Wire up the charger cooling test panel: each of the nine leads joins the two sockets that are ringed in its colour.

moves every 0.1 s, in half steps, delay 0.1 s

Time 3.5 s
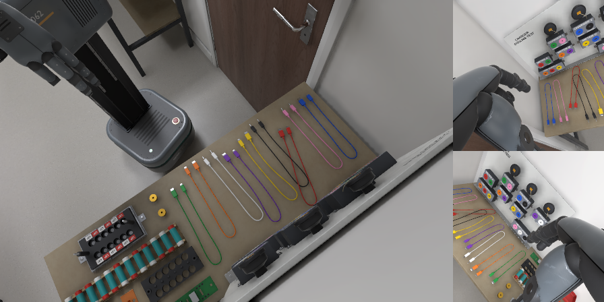C570 R417607330502600502580500440096t517487622i529606623m506607625r487540567e326599306 L492602388500600500420500560071t517513622i529395624m506456575r487460567e462608477

R528570487522514492500e479514497
R530586485526518491500e476518497
R528600484533522490500e471520496
R525614487542526488500e465524496
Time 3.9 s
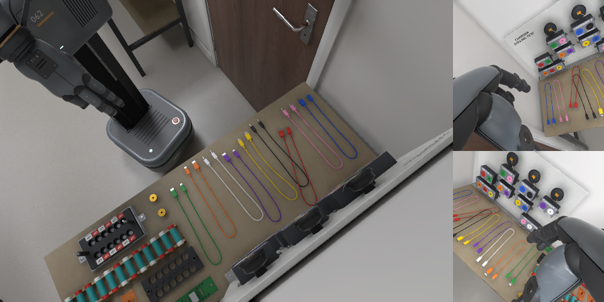C570 R424624327508598519573507432096t517487622i529606623m506607625r487540567e322601305 L492603388500600500420500560071t517513622i529395624m506456575r487460567e462608477

R517626489549532487500e462526498
R506630492554538486500e456526501
R495630497561544485500e451526504
R483628499566552486500e450524509
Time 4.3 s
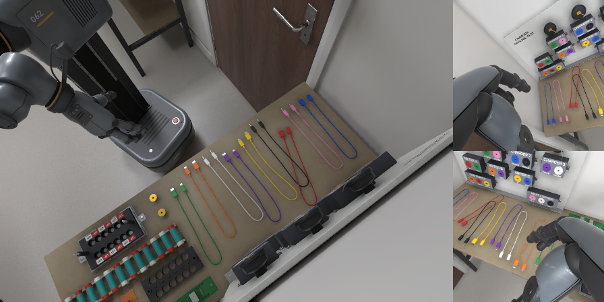C570 R428650326526583550556529423096t517487622i529606623m506607625r487540567e314607304 L492603388500600500420500560071t517513622i529395624m506456575r487460567e462608477

R472624500569558486500e448522513
R463612500571564485500e445522515
R453600497571570485500e446518520
R445586494568572487500e448512523
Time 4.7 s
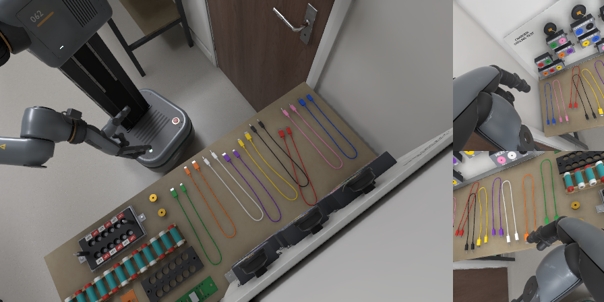C570 R423675327560546565527565429096t517487622i529606623m506607625r487540567e303612307 L492603388500600500420500560071t517513622i529395624m506456575r487460567e462608477

R438574489565574487500
R435564485562576487500
R431554480556576489500
R429544478549570490500
